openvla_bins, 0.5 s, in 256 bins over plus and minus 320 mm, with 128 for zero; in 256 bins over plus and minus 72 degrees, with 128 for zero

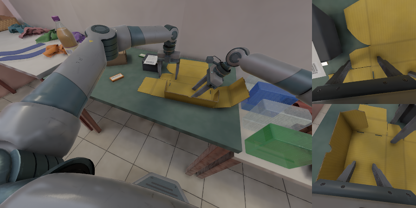R 226 -68 647, -42 49 76, 28 -73 62, 64. L 82 -192 759, 5 66 75, 96 19 -22, 103. Base. Head 17 49. Camera 465, 0 -65 -76

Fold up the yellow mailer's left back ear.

128 128 128 128 128 128 128 129 126 125 128 128 128 204 128 128 128 128 128
